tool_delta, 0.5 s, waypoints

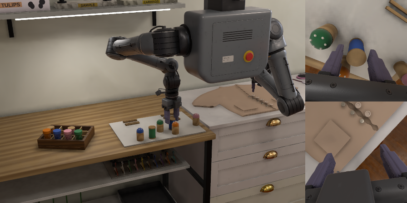R 604 663 1952, 15 88 45, 95 0 -30, 94. L 82 751 1756, 0 100 0, 78 0 62, 50. Camera 812, -1 35 94, 100 2 0

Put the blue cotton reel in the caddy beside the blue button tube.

R500500500500500500500 L500500500500500500481
